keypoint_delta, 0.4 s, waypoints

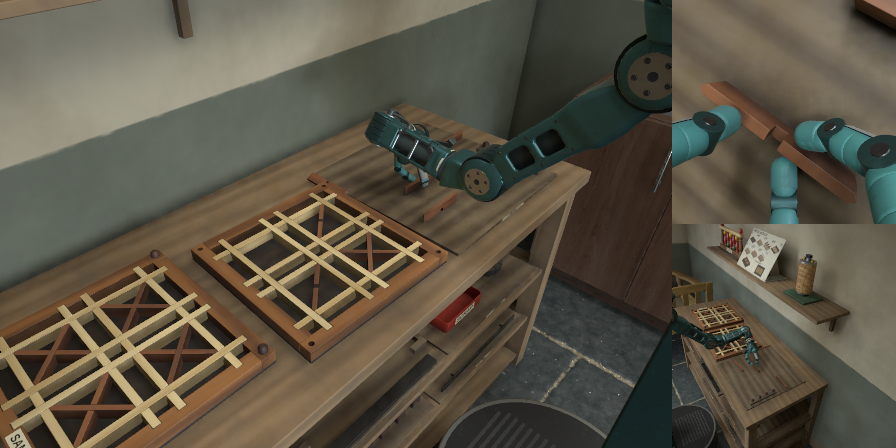R 210 706 1138, 27 93 25, -67 37 -64, 34, tips 0 -41 153, 15 9 153, -15 9 153. Base. Camera 745, 0 60 80, 100 0 0

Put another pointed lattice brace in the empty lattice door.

R500503500497501497503498503t500500500i495497500m505497500 B500500500
